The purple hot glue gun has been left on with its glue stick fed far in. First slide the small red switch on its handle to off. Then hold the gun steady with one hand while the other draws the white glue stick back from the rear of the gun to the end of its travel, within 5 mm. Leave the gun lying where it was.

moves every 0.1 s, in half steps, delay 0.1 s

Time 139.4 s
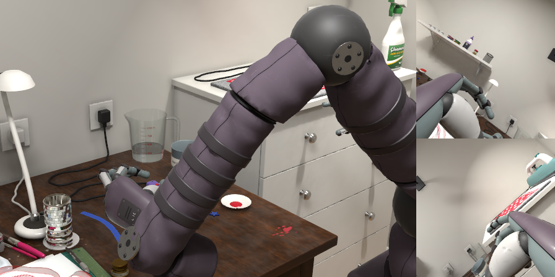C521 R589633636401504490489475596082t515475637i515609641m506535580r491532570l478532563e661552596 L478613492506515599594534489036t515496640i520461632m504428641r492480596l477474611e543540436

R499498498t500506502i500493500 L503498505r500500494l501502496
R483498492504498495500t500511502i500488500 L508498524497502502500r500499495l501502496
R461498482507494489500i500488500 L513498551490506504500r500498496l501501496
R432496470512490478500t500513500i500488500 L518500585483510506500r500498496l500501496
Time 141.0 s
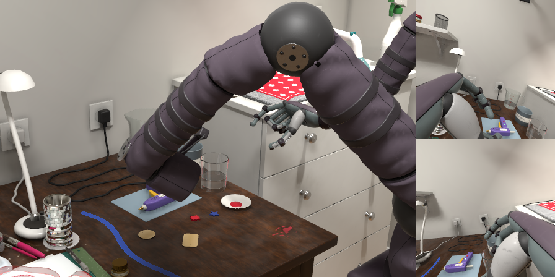C521 R540639617421556477451464580051t515496639i515588641m506535580r491532570l478532563e638543581 L484628551524554580581535452036t515495640i520461632m504428641r492477576l479480589e534542454

R378532470520484464500 L492566635471516511500l500500496
R380536474520484464500 L490568631472516512500l500500496
R382540477522484463500 L486572629472516512500l500500496
R383548483523484465500 L482576627471516514500l500499496
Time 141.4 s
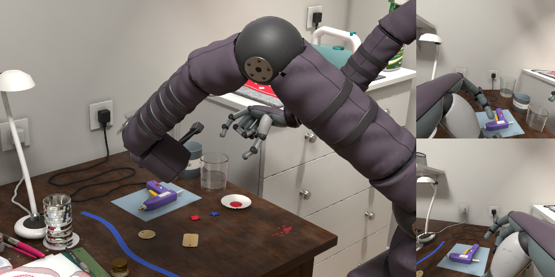C521 R521645613435572477438467571051t515496639i515588641m506535580r491532570l478532563e625546576 L483639572528567569574531440036t515495640i520461632m504428641r492477576l479480583e527550468

R385552489523484465500 L479578626470516512500l500499496
R387560497521484466500 L477582623470516512500l500499496
R394564505521486466500 L474584617472514512500l500499496
R408566510518488472500 L474582606476512510500l500499496
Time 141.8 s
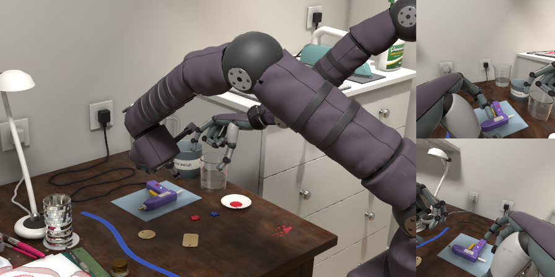C521 R504654611452586480426473561051t515496639i515588641m506535580r491532570l478532563e611555571 L481652591530578555566525429036t515495640i520461632m504428641r492477576l479479578e524559488

R422562515517490478500 L476576590480510510500l500499496
R443554519510494486500 L479562568l500499497
R461542517 L483548548l500498497
R480526513 L488530526l499498497
